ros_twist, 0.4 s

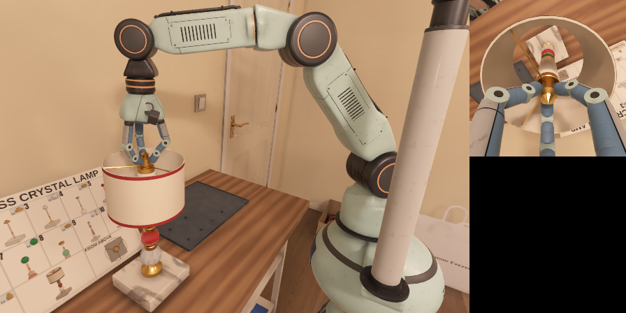R 471 346 383, 0 0 -100, 84 55 0, 18, tips 0 -17 145, 14 10 145, -15 8 146. Base. Camera 13 726 612, 46 -81 -35, -86 -51 7

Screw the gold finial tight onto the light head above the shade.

twist: {linear: {x: 0.000, y: -0.002, z: 0.000}, angular: {x: 0.00, y: 0.00, z: -2.00}}
gripper: {position: 0.016}
thumb: {thumb_x: 0.000, thumb_y: 0.000, thumb_z: 0.000}
index: {index_x: 0.002, index_y: 0.000, index_z: 0.004}
middle: {middle_x: 0.000, middle_y: 0.000, middle_z: 0.000}
cmd_vel: {linear: {x: 0.000, y: 0.000}, angular: {z: 0.000}}
